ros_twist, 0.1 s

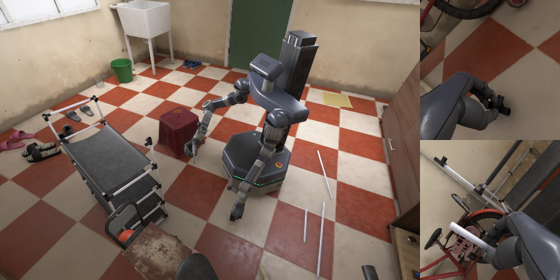R 532 86 475, 3 100 -2, 100 -3 0, 7, tips 15 35 124, 24 57 125, 6 57 125, -11 43 56, -22 42 51. L 338 346 48, 0 0 -100, -73 -68 0, 6, tips 15 -36 124, 24 -58 126, 5 -56 125, -10 -43 56, -22 -42 51. Base. Camera 746 951 1392, -26 -70 -67, -94 34 1

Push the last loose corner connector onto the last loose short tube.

right_twist: {linear: {x: 0.022, y: -0.061, z: 0.043}, angular: {x: 0.00, y: 0.00, z: 0.00}}
right_gripper: {position: 0.000}
right_thumb: {thumb_x: 0.000, thumb_y: 0.000, thumb_z: 0.000}
right_index: {index_x: 0.000, index_y: 0.000, index_z: 0.000}
right_middle: {middle_x: 0.000, middle_y: 0.000, middle_z: 0.000}
right_ring: {ring_x: 0.000, ring_y: 0.000, ring_z: 0.000}
right_little: {little_x: 0.000, little_y: 0.000, little_z: 0.000}
left_twist: {linear: {x: 0.016, y: -0.018, z: 0.168}, angular: {x: 0.00, y: -0.01, z: -0.04}}
left_gripper: {position: 0.000}
left_thumb: {thumb_x: 0.000, thumb_y: 0.000, thumb_z: 0.000}
left_index: {index_x: 0.000, index_y: 0.000, index_z: 0.000}
left_middle: {middle_x: 0.000, middle_y: 0.000, middle_z: 0.000}
left_ring: {ring_x: 0.000, ring_y: 0.000, ring_z: 0.000}
left_little: {little_x: 0.000, little_y: 0.000, little_z: 0.000}
cmd_vel: {linear: {x: 0.000, y: 0.000}, angular: {z: 0.00}}
